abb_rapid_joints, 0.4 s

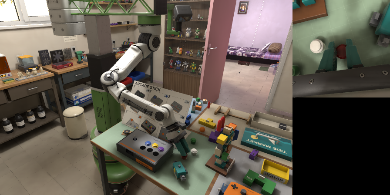R joints 106 64 -112 100 -138 39 29, 713 -315 43, 61 -16 -78, -26 -97 0, 23. Torso joints 513. Base. Camera 903 -1016 686, -46 78 -43, 86 50 -1
MoveAbsJ [106.0,64.4,-112.3,100.1,-138.4,38.8,28.8], vmax, fine, tool0;
g_MoveTo 23.4;
Set_torso [513.3];
Set_base [0.0,0.0,0.0];

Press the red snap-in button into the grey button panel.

MoveAbsJ [106.5,66.2,-110.9,102.9,-136.9,40.9,29.1], vmax, fine, tool0;
g_MoveTo 0.0;
